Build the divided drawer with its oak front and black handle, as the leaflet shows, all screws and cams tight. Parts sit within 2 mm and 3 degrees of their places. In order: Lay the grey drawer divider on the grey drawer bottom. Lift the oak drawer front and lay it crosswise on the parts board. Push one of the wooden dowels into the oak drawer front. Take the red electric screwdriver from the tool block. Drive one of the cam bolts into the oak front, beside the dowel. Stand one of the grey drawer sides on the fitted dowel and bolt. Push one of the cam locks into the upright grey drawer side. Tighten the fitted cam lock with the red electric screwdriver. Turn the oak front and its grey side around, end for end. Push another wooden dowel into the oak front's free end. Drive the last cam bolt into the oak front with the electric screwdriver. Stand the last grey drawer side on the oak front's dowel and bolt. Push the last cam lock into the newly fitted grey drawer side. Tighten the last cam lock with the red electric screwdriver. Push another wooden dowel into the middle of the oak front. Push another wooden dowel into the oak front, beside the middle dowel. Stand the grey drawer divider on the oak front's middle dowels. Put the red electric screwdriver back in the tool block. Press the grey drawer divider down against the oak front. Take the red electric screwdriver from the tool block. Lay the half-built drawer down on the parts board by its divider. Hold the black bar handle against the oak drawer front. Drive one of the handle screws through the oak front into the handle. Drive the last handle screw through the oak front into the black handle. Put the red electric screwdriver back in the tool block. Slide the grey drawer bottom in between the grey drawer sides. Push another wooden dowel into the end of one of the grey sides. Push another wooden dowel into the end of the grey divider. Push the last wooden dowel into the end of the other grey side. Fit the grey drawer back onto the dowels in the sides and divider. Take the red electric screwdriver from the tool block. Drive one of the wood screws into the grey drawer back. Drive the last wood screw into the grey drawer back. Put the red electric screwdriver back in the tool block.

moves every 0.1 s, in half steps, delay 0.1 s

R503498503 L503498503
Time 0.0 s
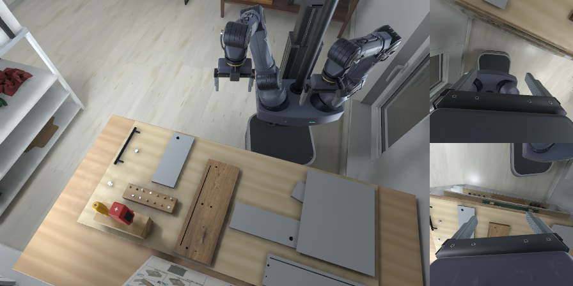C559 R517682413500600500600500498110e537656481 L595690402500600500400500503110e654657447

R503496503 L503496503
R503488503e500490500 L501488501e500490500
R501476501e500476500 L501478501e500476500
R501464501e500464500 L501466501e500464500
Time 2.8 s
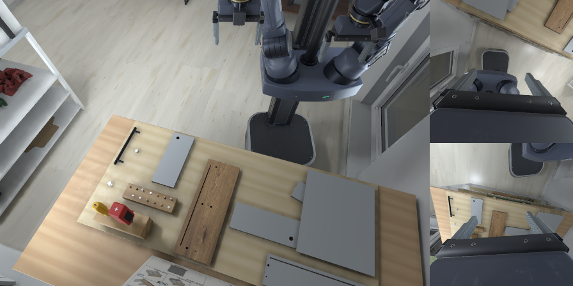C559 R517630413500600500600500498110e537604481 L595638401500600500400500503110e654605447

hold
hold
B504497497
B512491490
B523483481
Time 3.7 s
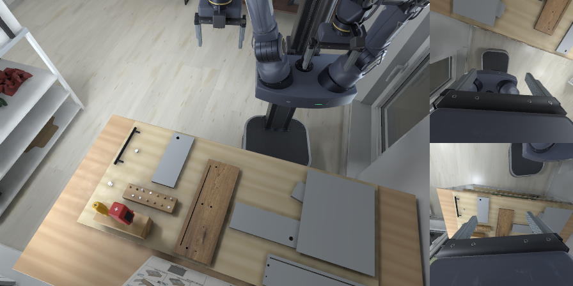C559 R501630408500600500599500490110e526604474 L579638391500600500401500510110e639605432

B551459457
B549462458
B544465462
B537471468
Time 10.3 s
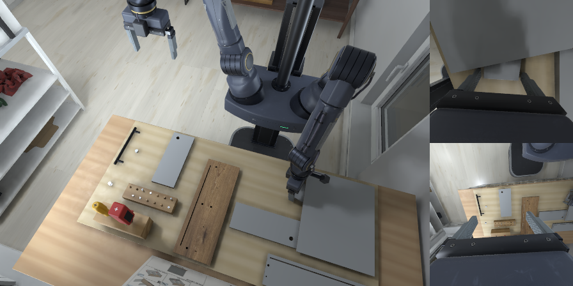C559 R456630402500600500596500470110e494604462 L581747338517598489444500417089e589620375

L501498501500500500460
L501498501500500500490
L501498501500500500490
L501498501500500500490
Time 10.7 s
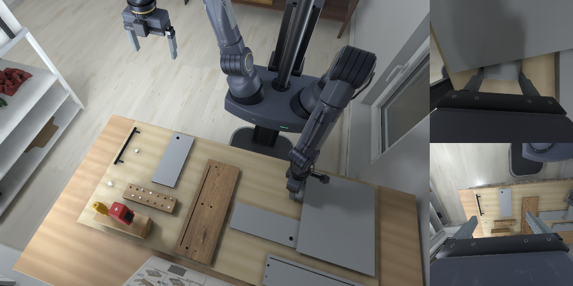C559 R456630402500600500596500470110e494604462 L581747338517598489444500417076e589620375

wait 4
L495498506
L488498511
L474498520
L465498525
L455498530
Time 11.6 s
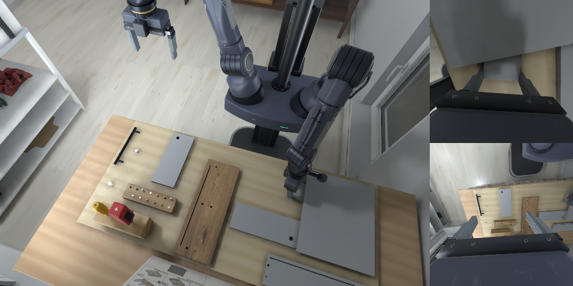C559 R456630402500600500596500470110e494604462 L578747339517598489444500417076e587620376

L451498531
L451498531
L454498531
L454498531
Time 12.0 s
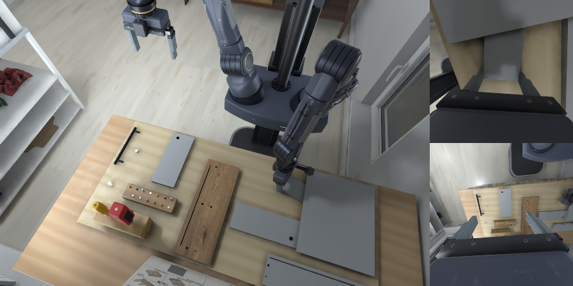C559 R456630402500600500596500470110e494604462 L569747346517598489444500417076e581620381

L459498528e477504517
L469498520e484504512
L481498512e489502506
L493498507e493500505
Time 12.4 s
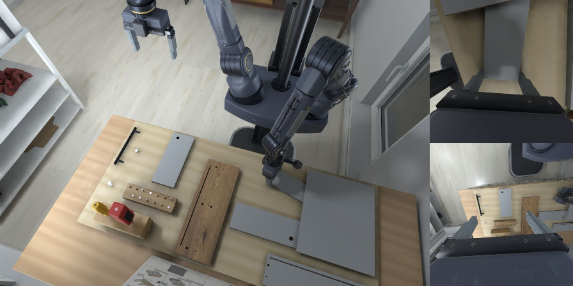C559 R456630402500600500596500470110e494604462 L560747352517598489444500417076e576621385

Le497500503
hold
L501498501
L501498501499500499514
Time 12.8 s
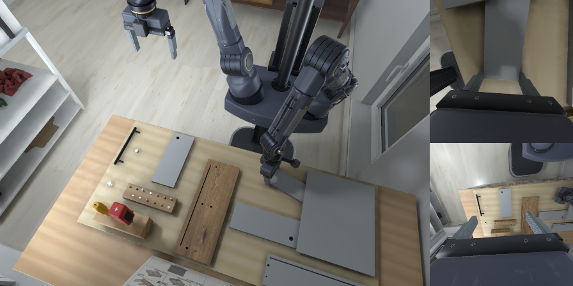C559 R456630402500600500596500470110e494604462 L559747352516598489444500417076e575621385

hold
hold
L503498500
hold
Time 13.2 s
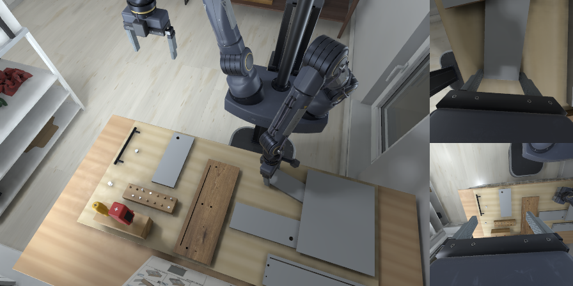C559 R456630402500600500596500470110e494604462 L558747352517598489444500417089e575621386

hold
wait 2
L508498497
L518498492
L530498484
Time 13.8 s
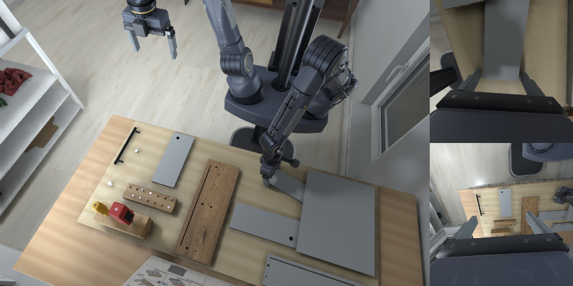C559 R456630402500600500596500470110e494604462 L559747352517598488444500417090e575621386

L543498476
L551498470
L553498467
L552498469
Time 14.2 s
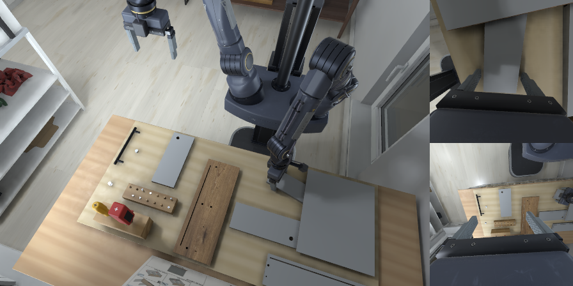C559 R456630402500600500596500470110e494604462 L566747347517598488444500417090e579620382

L551500470
L547500472e534500474
L540500476
L530500484
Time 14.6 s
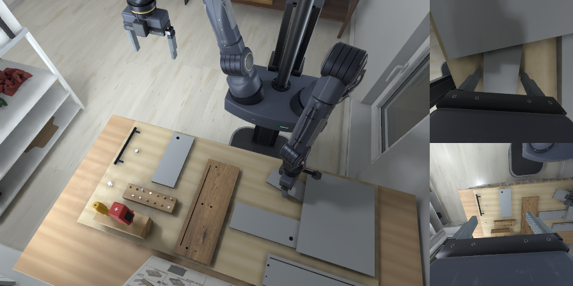C559 R456630402500600500596500470110e494604462 L576747340517598488444500417090e586620377

L521500489
hold
hold
hold
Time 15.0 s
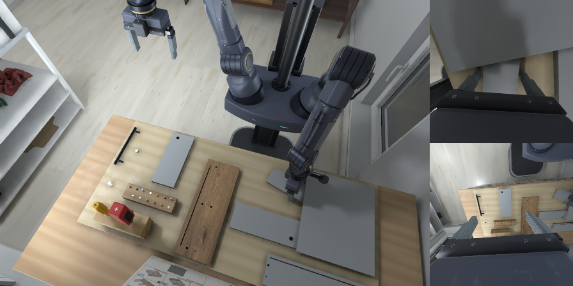C559 R456630402500600500596500470110e494604462 L581747337517598488444500417090e589620375

L501500501500500500460
L501500501500500500460
L501498501500500500460
L501498501
L501498501499500501460
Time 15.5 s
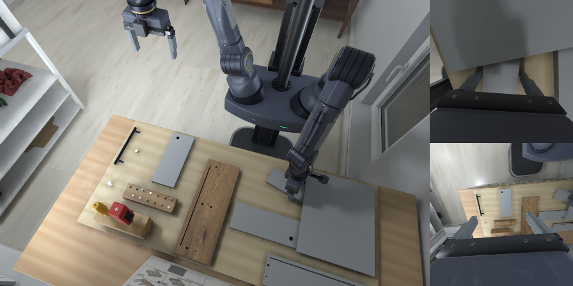C559 R456630402500600500596500470110e494604462 L580747337517598488444500417080e589620375

L501500501499500501490
L503500503500500500490
L503500503501500501490
hold
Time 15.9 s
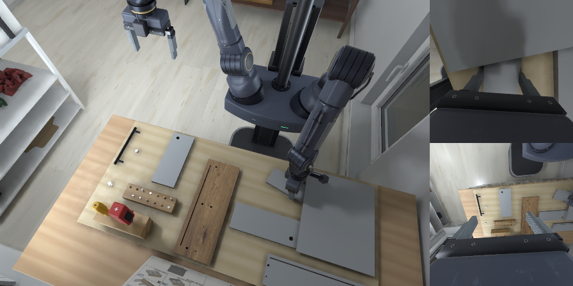C559 R456630402500600500596500470110e494604462 L581747337517598488444500417076e589620375

hold
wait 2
L495500506
L485498511
L470498522
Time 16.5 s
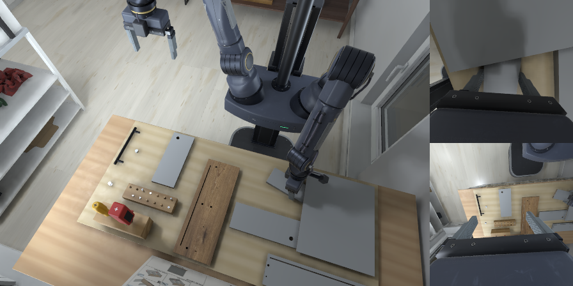C559 R456630402500600500596500470110e494604462 L580747338517598488444500417076e588620375

L459498531
L448498537
L447498539
L448498537
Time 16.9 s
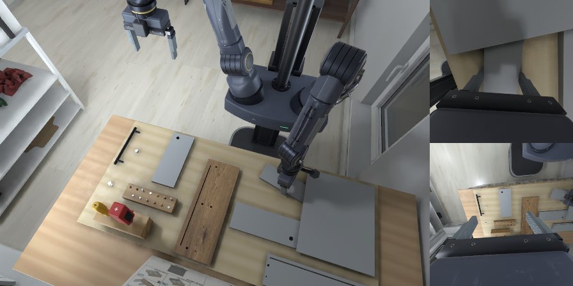C559 R456630402500600500596500470110e494604462 L572747343517598488444500417076e583620379

L447498539
L450498536
L454496534500500500500
L462496528
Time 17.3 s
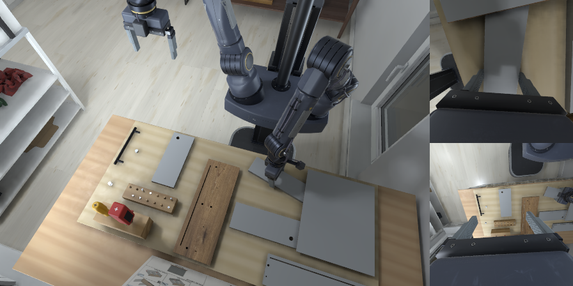C559 R456630402500600500596500470110e494604462 L562747351517598488444500417076e576620385

L472496523
L481488515
L488476511
L495456506
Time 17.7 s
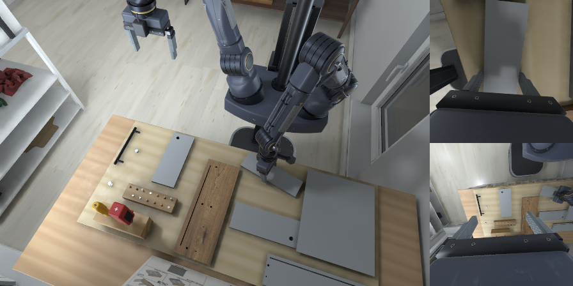C559 R456630402500600500596500470110e494604462 L555746356517598489444500417076e573620389

L501444501500498500500e538470512
L514446491500492500500
L526456480500484500500
L541472469500476500500
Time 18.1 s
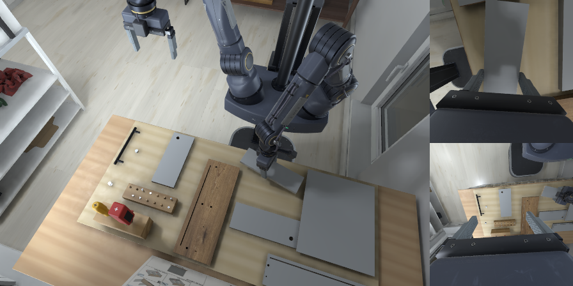C559 R456630402500600500596500470110e494604462 L555737356517598489446500416076e580615391

L550484462500470500500
L560492454500464500500
L561494453499464499500
L565496451499462499500
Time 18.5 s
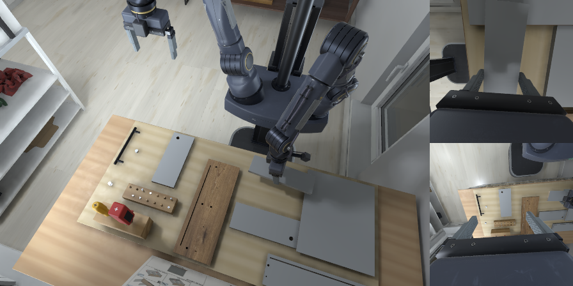C559 R456630402500600500596500470110e494604462 L564733348519598493465500406076e585614388

L561496453499462499500
L561496453500462500500
L561496453500464500500
L564496450499462501500
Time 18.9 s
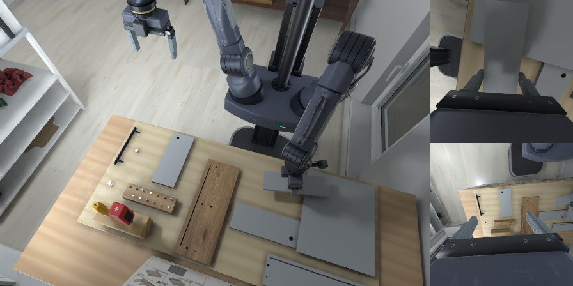C559 R456630402500600500596500470110e494604462 L576732337521598498491500400076e589615382

L562496451499462499500
L561496453499462499500
L561496453500462500500
L561496453500462500500
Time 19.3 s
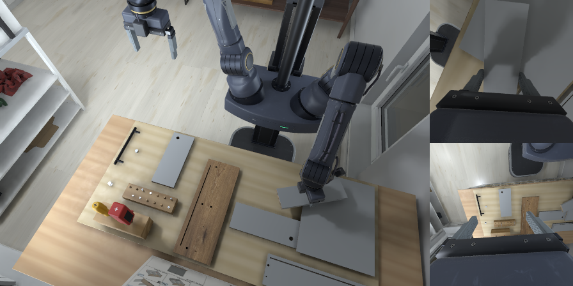C559 R456630402500600500596500470110e494604462 L588732326521598504519500402076e593618376

L562496451500462500500
L561496453499464499500
L560498454499464499500e526526464
L552508460499468499500
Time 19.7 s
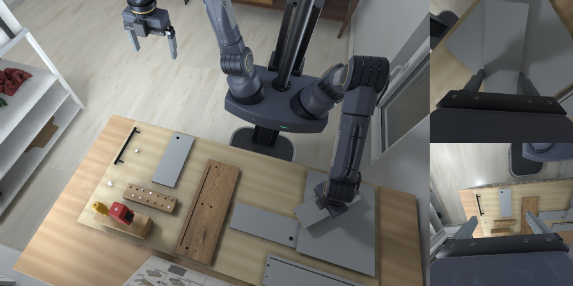C559 R456630402500600500596500470110e494604462 L600731316519598509545500411076e597622369

L538518469499476501500
L520532483500486500500
L508540494
L501536501
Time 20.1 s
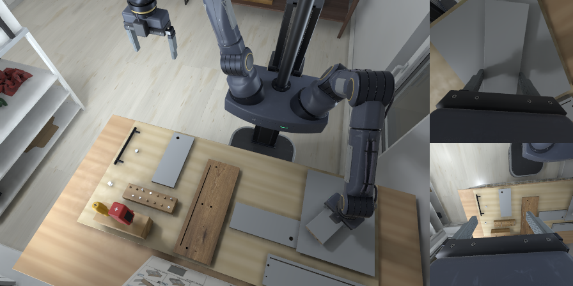C559 R456630402500600500596500470110e494604462 L609735309517598512561500420076e600628362

L500524503
L501512501
hold
L501498501
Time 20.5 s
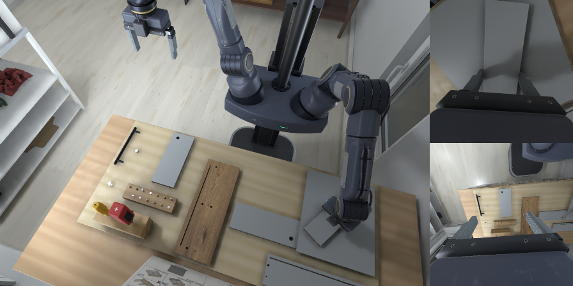C559 R456630402500600500596500470110e494604462 L608742308517598512561500420076e599631359

hold
L500498503500500500514
hold
hold
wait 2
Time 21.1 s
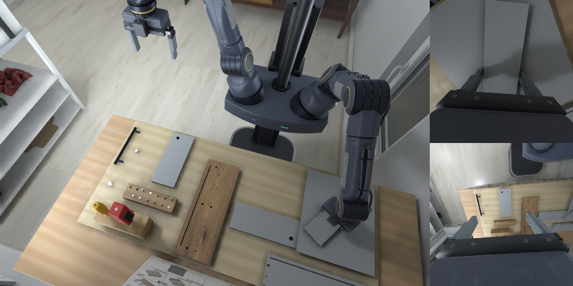C559 R456630402500600500596500470110e494604462 L608741308517598513561500421089e599631359

hold
L501500501
hold
hold
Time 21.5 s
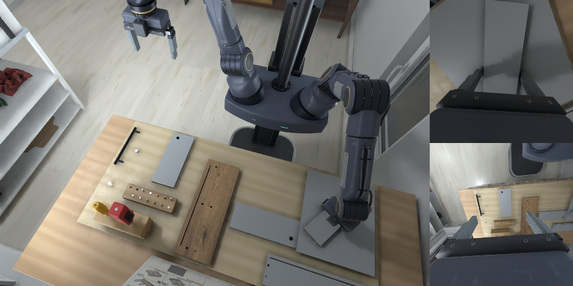C559 R456630402500600500596500470110e494604462 L608742308517598513561500420090e599631359

hold
R504510493500494500500 L501486501
R507526483500488500500 L501472501500500500520
R509550465500478500500 L500458500499504501500
R513568453500470500500 L497454500500510503500
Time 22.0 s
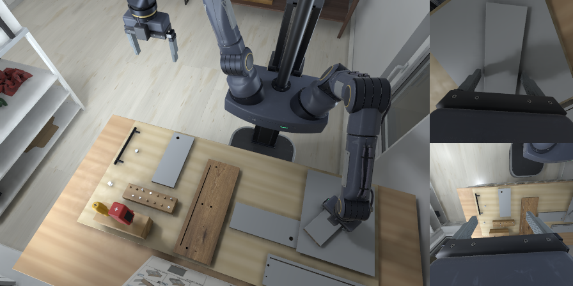C559 R457633400500600500597500474110e494604462 L608739308517598513561500420090e600630360

R516584442500464500500 L493464499503520503500
R518588438499462501500 L487480497504530504500
R516588437497462500500 L483488495504536504500
R518588438499460499500 L481490494504538504500
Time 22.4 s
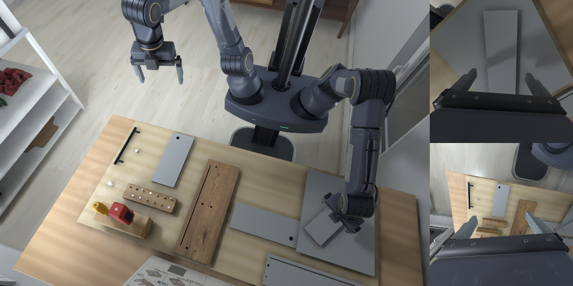C559 R459649388500600501600500498110e492604458 L607732308517598512549502413110e601626363

R518588438500460500500 L478492494504538504500
R516588437499462501500 L480492496504538504500
R516588437499462501500 L477492496504540504500
R518588438497462500500 L477494496504538504500
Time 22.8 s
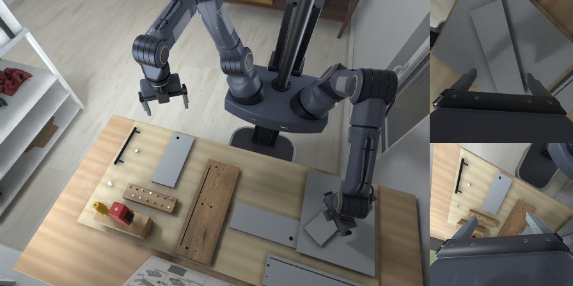C559 R462668374500600501596500526110e488606448 L602730306517598510523506403110e602626363

R518588438499462499500 L476496494506538505500
R515588438500460500500 L476496494506538505500
R516590437499460501500 L473496495503538505500
R517590435497462500500 L471498496503538505500
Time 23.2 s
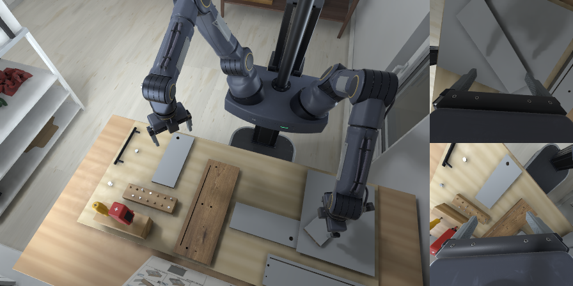C559 R465687361500600501585499552110e483610435 L597729305517598510495511401110e602627362

R518590438497462500500 L470498497504538504500
R516588437499460501500 L470498497504540504500
R516588437499460501500 L470498497504540504500
R516588437499462499500 L470498497504538504500
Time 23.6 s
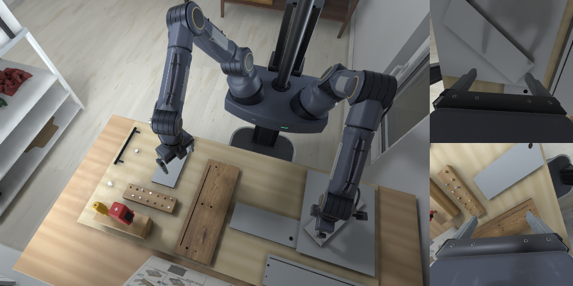C559 R468706347500600500567500574110e479619420 L591729304516598508467513406110e601627362

R516590437499462499500 L470500497504538504500
R515588438499462501500 L470500497504538504500
R517582445499466501500 L467500498504538504500
R514574457499472501500 L469500499504538504500
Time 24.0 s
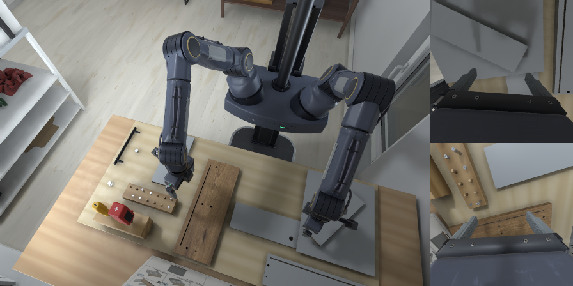C559 R471725334500600500544500590110e476632404 L584729304516599507442515420110e601629361

R511564472497484500500 L467502500504540504500
R508552488497494500500 L467502500503538503500
R503526497 L467500500503538503500
R501508501500500500500 L467500500503538505500
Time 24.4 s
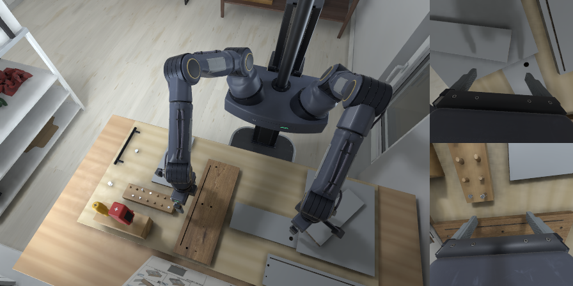C559 R473739327500600500531500595110e475642396 L577730303515599506422515439110e599631360

L466500499503538505500
L467502500503538503500
L466502502503538503500
L466502502503538503500
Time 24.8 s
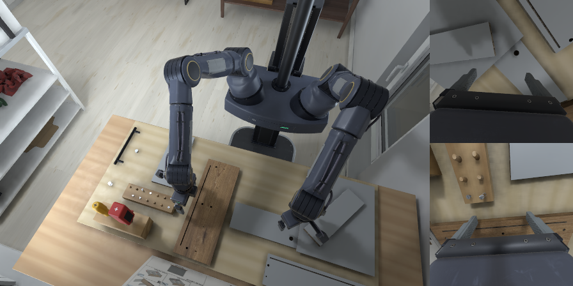C559 R473740327500600500531500595110e475643395 L570730303514599504408515464110e597632359

L466500502503538503500
L465500503504540504500
L465500503504538504500
L466502502503538503500
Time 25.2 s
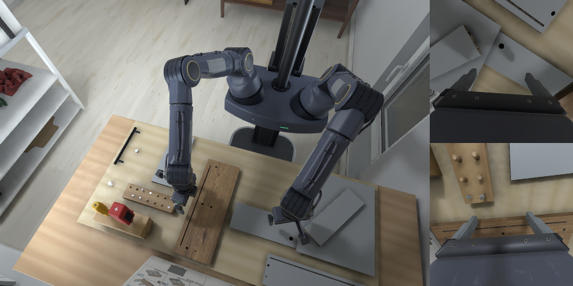C559 R473740327500600500531500595110e475643395 L562731303513599503401513491110e595635358

L465502503502538504500
L465500506502540504500
L466500505503540503500
L465502506503540503500
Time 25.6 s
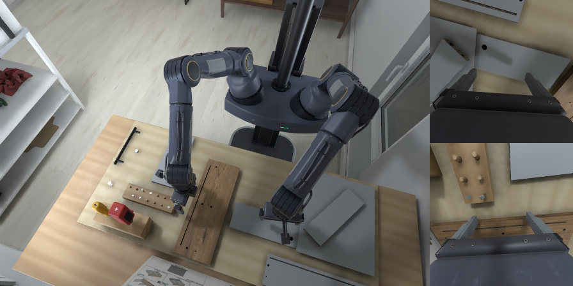C559 R473740327500600500531500595110e475642395 L555731304511599502402511519110e593637357

L463502505503538503500
L466500505500538503500
L465500506502538504500
L466500508503538503500
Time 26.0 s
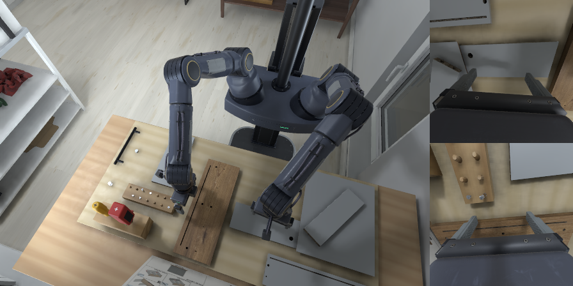C559 R473740327500600500531500595110e475642395 L547732305510599501412509546110e590639356

L466500508503540503500
L466500508502538504500
L466502508502538504500
L466500508500540503500
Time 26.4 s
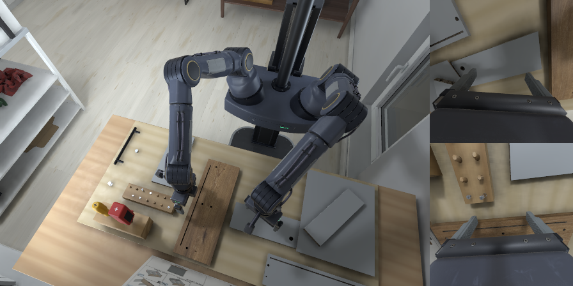C559 R473740327500600500531500595110e475642395 L540732306508600500428506569110e588642356

L469500507501538501500
L466500508503540503500
L466502508502540504500
L468502509500540503500
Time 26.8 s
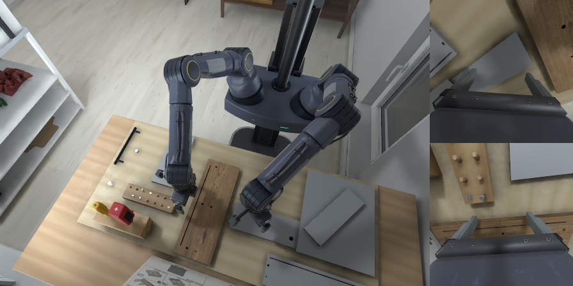C559 R473740327500600500531500595110e475642395 L533732308507600500450504586110e585645355

L469500510500538503500
L468500509502538504500
L472502507503538503500
L474502509501538501500
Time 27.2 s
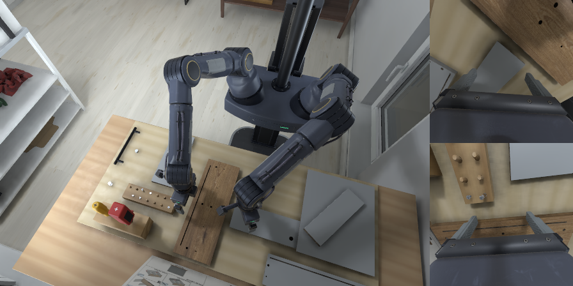C559 R473740327500600500531500595110e475642395 L526733309504600499476502597110e582648355

L474500509500540503500
L474500509502538504500
L475500507502538504500
L478504510500538503500
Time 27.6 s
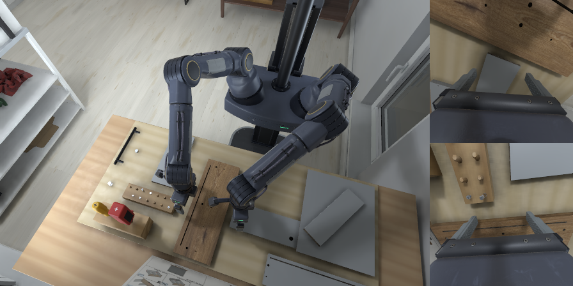C559 R473740327500600500531500595110e475642395 L520733311502600500504500600110e579651355

L481508510500534503500
L485514508501528501500
L490526505501518501500e492532491
L495534503
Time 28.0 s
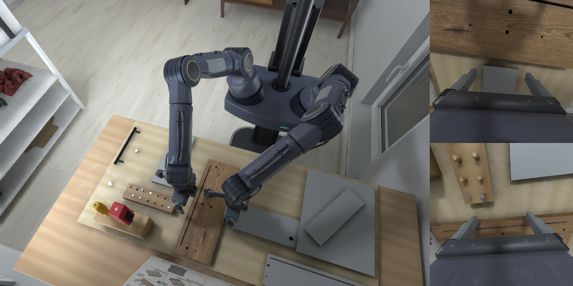C559 R473740327500600500531500595110e475642395 L516735312501600500528500596110e577654355

L499524501
L501508501
hold
hold
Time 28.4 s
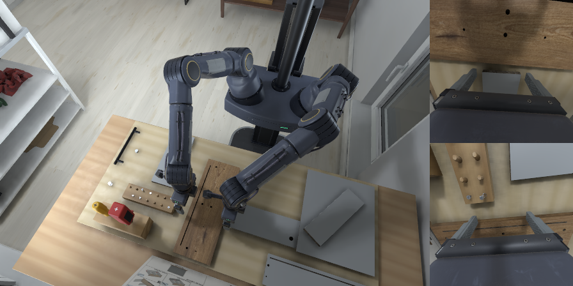C559 R473740327500600500531500595110e475643396 L514740313501600501531499595110e577658354

hold
hold
hold
R503496503
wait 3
